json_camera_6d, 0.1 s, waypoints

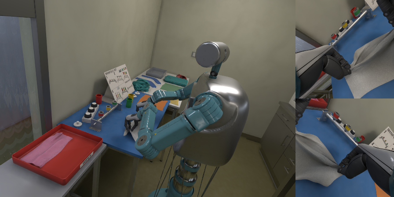R -64 127 1302, -20 88 42, -93 -31 19, 0, tips 16 29 123, 21 44 123, 3 44 124. L -118 200 1131, -21 88 42, 93 31 -19, 0, tips 14 -31 124, 21 -45 124, 3 -45 124. Base. Camera 724, 17 -89 -41
{"right": {"position": [-0.064, 0.127, 1.302], "rotation": [-0.299, 0.353, -0.887, -0.932, -0.307, 0.192], "gripper": 0.000, "thumb": [0.016, 0.029, 0.123], "index": [0.021, 0.044, 0.123], "middle": [0.003, 0.044, 0.124]}, "left": {"position": [-0.118, 0.200, 1.131], "rotation": [0.299, -0.354, 0.886, 0.932, 0.309, -0.191], "gripper": 0.000, "thumb": [0.014, -0.031, 0.124], "index": [0.021, -0.045, 0.124], "middle": [0.003, -0.045, 0.124]}, "base": [0.000, 0.000, 0.000]}

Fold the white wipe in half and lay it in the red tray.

{"right": {"position": [-0.060, 0.110, 1.291], "rotation": [-0.300, 0.354, -0.886, -0.933, -0.301, 0.195], "gripper": 0.000, "thumb": [0.019, 0.059, 0.111], "index": [0.018, 0.026, 0.114], "middle": [0.006, 0.036, 0.119]}, "left": {"position": [-0.115, 0.183, 1.119], "rotation": [0.301, -0.353, 0.886, 0.933, 0.302, -0.197], "gripper": 0.000, "thumb": [0.018, -0.063, 0.111], "index": [0.018, -0.026, 0.113], "middle": [0.006, -0.036, 0.119]}, "base": [0.000, 0.000, 0.000]}
